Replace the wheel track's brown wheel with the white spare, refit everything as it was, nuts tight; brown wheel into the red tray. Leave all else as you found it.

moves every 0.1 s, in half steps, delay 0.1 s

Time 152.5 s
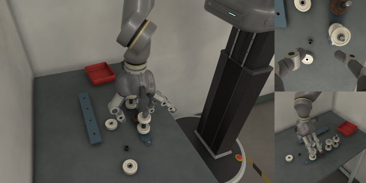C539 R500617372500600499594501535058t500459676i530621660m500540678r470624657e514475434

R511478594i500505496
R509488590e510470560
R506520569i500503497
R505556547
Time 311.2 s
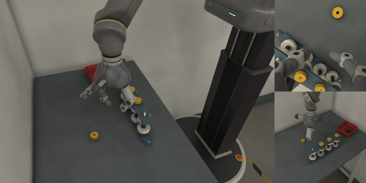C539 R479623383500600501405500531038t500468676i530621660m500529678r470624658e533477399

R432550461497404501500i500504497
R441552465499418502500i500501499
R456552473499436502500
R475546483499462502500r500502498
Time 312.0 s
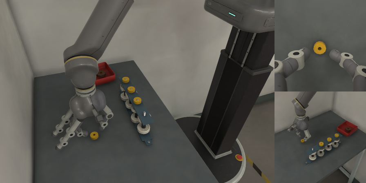C539 R462641373500600501412500453038t500468676i530622659m500529678r470623659e521498403

hold
R500504500
R500514500
R502524501
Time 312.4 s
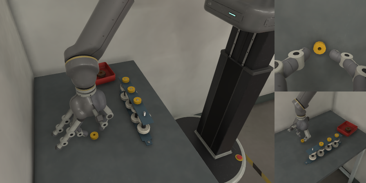C539 R462642373500600500412500453038t500468676i530622659m500529678r470623659e520499403

R502528501
R502524501
R501512498
hold
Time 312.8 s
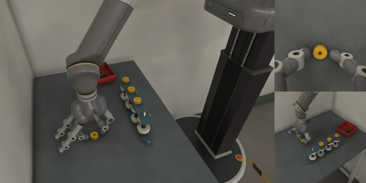C539 R462647373500600500412500453038t500468676i530622659m500529678r470623659e520503403

hold
hold
Rt500504500i500502498m500496500r500502498
Rt500510500m500495500
Rt500504500
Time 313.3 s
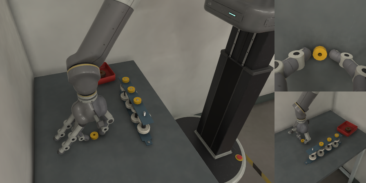C539 R463647373500600500412500453033t500471676i530621660m500527678r470622659e520503403

Rt500504500i500503497m500495500
Rt500504500m500495500
Rt500504499i500503497m500494498r500502498
Rt500508498i500499500m500488496r500498501
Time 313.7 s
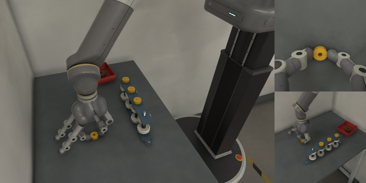C539 R463647373500600500412500453026t500475676i530621660m500523678r470622659e520503403

Rt500511496i500495504m500483493r500494505
Ri500493505m500484494r500492506
Rt500512496i500494504m500484494r500494505
R500498500i500496503r500495503
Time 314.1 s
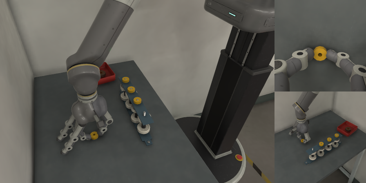C539 R463647373500600500412500453023t500476675i530611668m500521677r470612667e520503403

R502486501498496499500r500498501
R504470501498490499500i500502499r500498501
R517456504500468500500r500494503
R534450506500442500500
